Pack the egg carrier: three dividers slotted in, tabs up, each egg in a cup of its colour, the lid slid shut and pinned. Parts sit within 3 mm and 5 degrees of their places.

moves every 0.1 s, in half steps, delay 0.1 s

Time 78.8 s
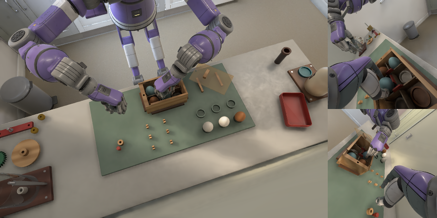C567 R449665317499595469600500496017t515524624i515569626m506543574r490540566e367634373 L494686345506598484595499530020t515478624i515430625m507455563r490457556e555662414

hold
hold
L500500500t501491499
hold
hold
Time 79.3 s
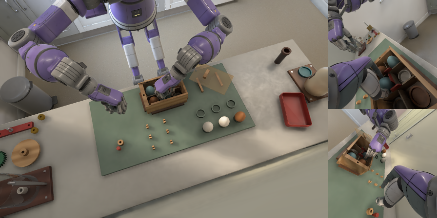C567 R449665317499595469600500496017t515524624i515569626m506543574r490540566e367634373 L494688345506598484595499530020t515478624i515430625m507455563r490457556e555663414

Lt500494499i501506499r500500501
Lt500495499i501505499m500500501r500501502
Lt500496499i501504499m500501503r500501503
Lt500497500i501503500m500501502r500501502
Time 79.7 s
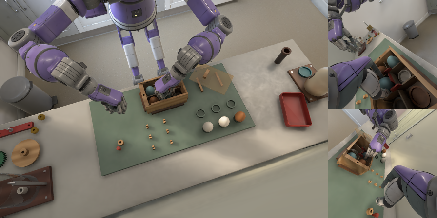C567 R449665317499595469600500496017t515524624i515569626m506543574r490540566e367634373 L494688345506598484595499530021t515478624i515430625m507455564r490457557e555663414

Lt500499500i500501500m500500499r500500499
Lt500501500i499500500r500499498
Li499499500
Lt500502500i500498500
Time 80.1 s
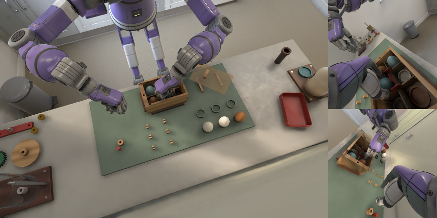C567 R449665317499595469600500496017t515524624i515569626m506543574r490540566e367634373 L494688345506598484595499530022t515479625i515429626m507455564r490457557e555663414

Li500496500m500500501r500500501
Lm500501505r500502504
Li500499500m500501507r500501505
Lm500501507r500501505
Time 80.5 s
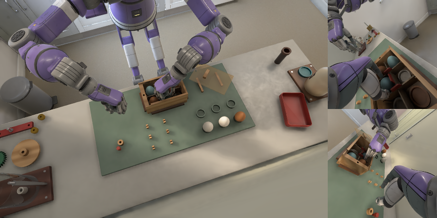C567 R449665317499595469600500496017t515524624i515569626m506543574r490540566e367634373 L494688345506598484595499530025t515481625i514426626m507456567r490458559e555663414

Lm500500505r500501505
L502498501m500500503r500502504
L502488501m500500502r500501503
L500472500
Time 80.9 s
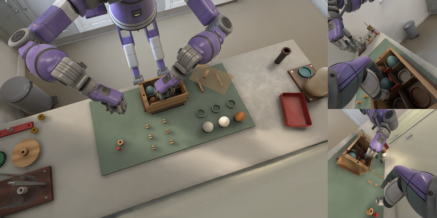C567 R449665317499595469600500496017t515524624i515569626m506543574r490540566e367634373 L495687345506598484595499530025t515481625i515426626m507457573r490460565e555663414

L501448498500498500500
L509432492500496500500
L536444472500484500500
L565470449500470500500t500502500i500498500
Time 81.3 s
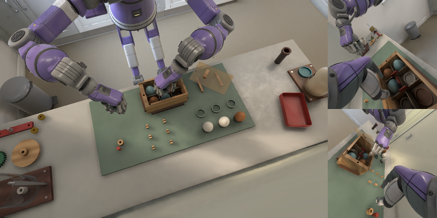C567 R449665317499595469600500496017t515524624i515569626m506543574r490540566e367634373 L496676344507598483594499533025t515481625i515426626m507457574r490460566e555658412

L580492440499464502500t500503500i500496500e512478502
L584504437499464502500
L584510435500462500500
L582514434498462499500
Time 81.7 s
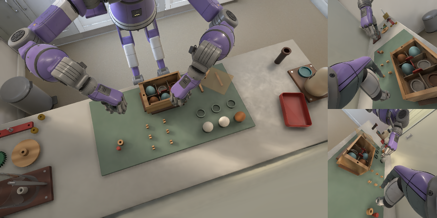C567 R449665317499595469600500496017t515524624i515569626m506543574r490540566e367634373 L514674331510599486582500557029t515484625i515422626m507457574r490460566e557653411

L582512434498462499500
L584514435498462499500
L579520439498464499500
L568528446498468499500
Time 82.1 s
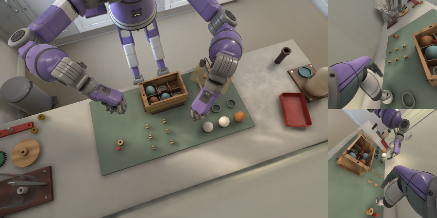C567 R449665317499595469600500496017t515524624i515569626m506543574r490540566e367634373 L532677317513599490564500577030t515484625i515422626m507457574r490460566e555650409

L545532464499480497500
L518534485499492497500
L504524495
hold
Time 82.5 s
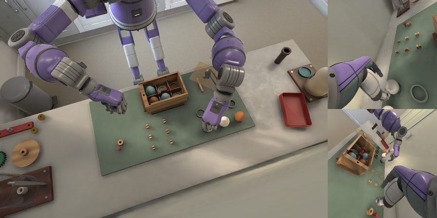C567 R449665317499595469600500496017t515524624i515569626m506543574r490540566e367634373 L540684311515599491553500585030t515484625i515422626m507457574r490460566e552650406

L498500499
hold
hold
hold
R504502506504496501500t500506500i500493500
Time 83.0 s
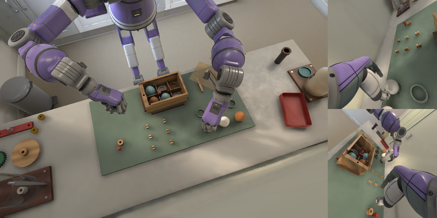C567 R449665317499595469600500496017t515524624i515569626m506543574r490540566e367634373 L540684311515598491553500585030t515484625i515422626m507457574r490460566e552651406

R510504514507490504500t500512500i501488500
R517504525513484506500t500504499i500495499
R523506533518478508500t501510498i502490497m500500498r500500498
R527508540522474509500t500503500i500497500m500500501r500500501
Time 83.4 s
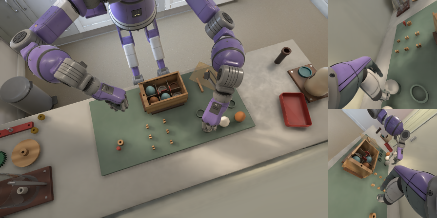C567 R451666322498597476600503505005t515532624i516560625m506544574r490540566e370634371 L540684311515598491553500585030t515484625i515422626m507457574r490460566e552651406

R529510541524472510500t500501501i500498501m500500501r500500501
R531512541524472510500t500499501i500502501m500500501r500500501
R531512541524472510500t500506498i501494498m500500499r500500499
R531510541524472512500t500502500i500499500m499500500r500500499
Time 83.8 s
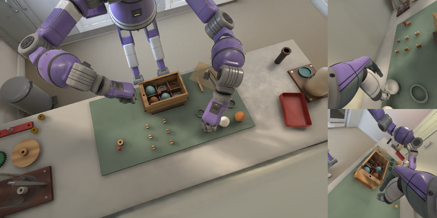C567 R458668331495600492596507526000t515535624i516557625m506544574r490540566e378635366 L540684311515598491553500585030t515484625i515422626m507457574r490460566e552651406

R531510541524472512500t500503499i500497499m500500499
R533510542524472510500t501506498i501495498m500500497r500500498
R531510541522472509500t500499501i500502501m500500501r500500501
R532512544524472510500m500500501e556502484
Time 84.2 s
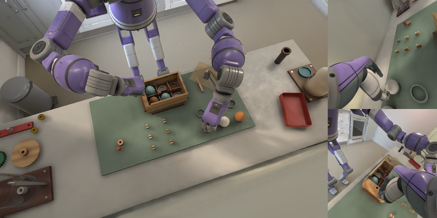C567 R464670341487599507588508547000t516540623i517553624m506544572r490540564e389636362 L540684311515598491553500585030t515484625i515422626m507457574r490460566e552651406

R530512543524472510500m500500502
R531510541524472510500t500499500
R533512542522472509500 L500500500
R529524539520476509500
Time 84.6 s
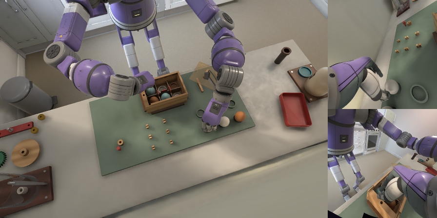C567 R470672350477595521575504566000t515537624i516556626m506544574r490540566e402637359 L540684311515598491553500585030t515484625i515422626m507457574r490460566e552651406

R523534533517480507500
R515544519511488506500
R504546506
R500542500
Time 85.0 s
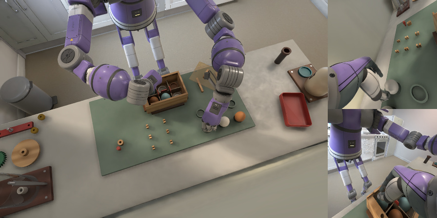C567 R474680356470591527566500575000t515537624i516556626m506544574r490540566e412642358 L540684311515598491553500585030t515484625i515422626m507457574r490460566e552651406

R501528498
R503516499
R503508499
hold
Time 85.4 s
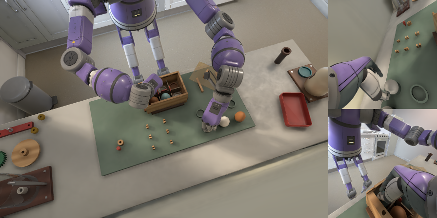C567 R474685356470591527567500575000t515537624i516556626m506544574r490540566e413645359 L540684311515598491553500585030t515484625i515422626m507457574r490460566e552651406

hold
R503500497
R508500496
R508498496
R506498496t499500500
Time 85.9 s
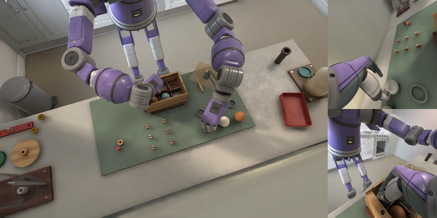C567 R475685356470591527567500574000t516537624i516557626m506544574r490540566e414645359 L540684311515598491553500585030t515484625i515422626m507457574r490460566e552651406

hold
R503498499t498500500i499500500
R500488500e499488497
R497474501e495480496
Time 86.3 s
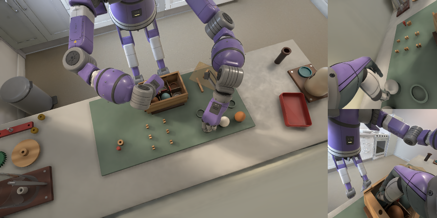C567 R476685355470591527567500574000t515537624i516557626m506544574r490540566e415645359 L540684311515598491553500585030t515484625i515422626m507457574r490460566e552651406

R493450496496504499500
R487434487492508498500t501500500
R477448474485518493500
R468474462480526491500 L500500500
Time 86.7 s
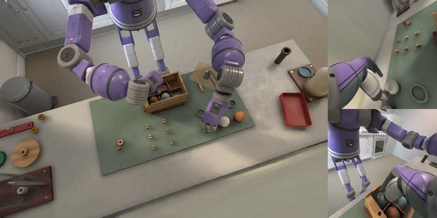C567 R475675354471592525569502573000t514537624i516557626m506544574r490540566e412639358 L540684311515598491553500585030t515484625i515422626m507457574r490460566e552651406

R464488455476530488500
R465488457476528488500
R465488457476528490500
R465488457476530490500e436486515
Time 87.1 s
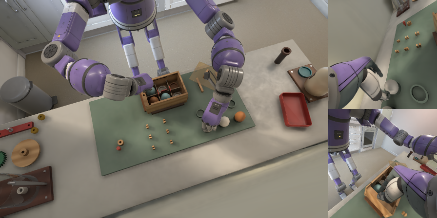C567 R468671345483597514582506557000t515537624i516557626m506544574r490540566e398637359 L540684311515598491553500585030t515484625i515422626m507457574r490460566e552651406

R467490458476530490500e437490520
R465490457476528490500e441492521
R466490455476528488500
R465488457476530488500
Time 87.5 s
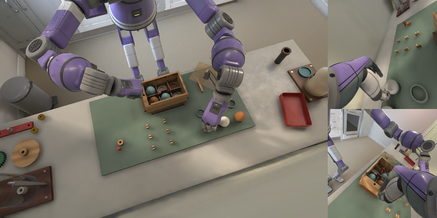C567 R461669335491600499593509535000t515537624i516557626m506544574r490540566e385634363 L540684311515598491553500585030t515484625i515422626m507457574r490460566e552651406

R467488458476530490500
R465490457474530489500
R467490460476528490500
R470492463478526491500
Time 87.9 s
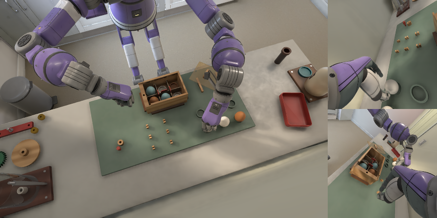C567 R454667325497598482599505513000t515537624i516557626m506544574r490540566e374634368 L540684311515598491553500585030t515484625i515422626m507457574r490460566e552651406

R478494470483520493500
R485496481489512494500
R492498491494506498500
hold
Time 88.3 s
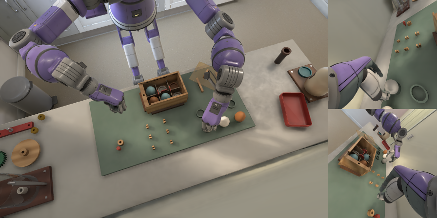C567 R449665318499595470600500497000t515537624i516557626m506544574r490540566e368634372 L540684311515598491553500585030t515484625i515422626m507457574r490460566e552651406

hold
hold
hold
R506502502501506498500
R513502506501512498500
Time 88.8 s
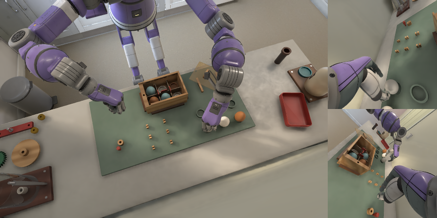C567 R449665318499595470600500496000t515537624i516557626m506544574r490540566e368634373 L540684311515598491553500585030t515484625i515422626m507457574r490460566e552651406

R521504513501520496500
R528504517504528495500
R532508519506534496500
R532506519504536495500e511494491
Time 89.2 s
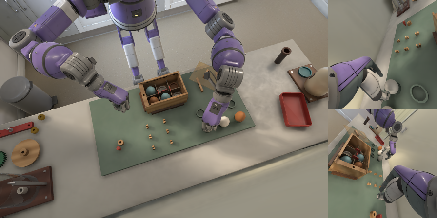C567 R454666321496596472598498479000t515537624i516557626m506544574r490540566e368635372 L540684311515598491553500585030t515484625i515422626m507457574r490460566e552651406

R533506521504538493500
R535506522506536494500
R534506519506536494500
R534506519504536493500
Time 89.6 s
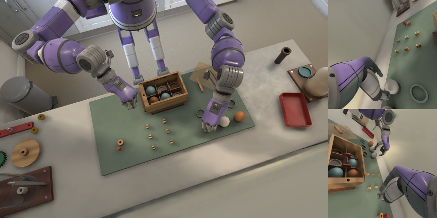C567 R461667325493597477588495453000t515537624i516557626m506544574r490540566e372634370 L540684311515598491553500585030t515484625i515422626m507457574r490460566e552651406

R533508521504536493500
R533508521504538493500
R534506519504536493500
R536506520506536494500
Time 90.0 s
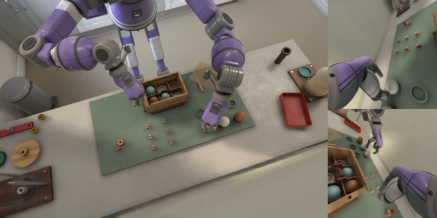C567 R468669330493598482572493431000t515537624i516557626m506544574r490540566e379636366 L540684311515598491553500585030t515484625i515422626m507457574r490460566e552651406

R534506519506536494500
R533506521504536495500e552498481
R533508521504538495500
R533506521506536494500
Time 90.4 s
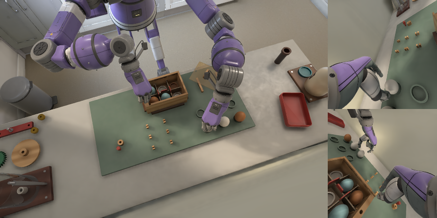C567 R475670334493599488550493414000t515537624i516557626m506544574r490540566e390637362 L540684311515598491553500585030t515484625i515422626m507457574r490460566e552651406

R533508521506536494500
R534506519504536493500
R533508521504536495500
R531508521506536496500e557492493
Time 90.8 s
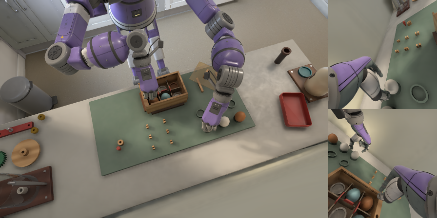C567 R482672339495600493525495403000t515537624i516557626m506544574r490540566e402638359 L540684311515598491553500585030t515484625i515422626m507457574r490460566e552651406

R533508521506536494500e561476494
R532506519504536493500e556476497
R530516518504534495500e551486500
R526526517504528495500e544488502
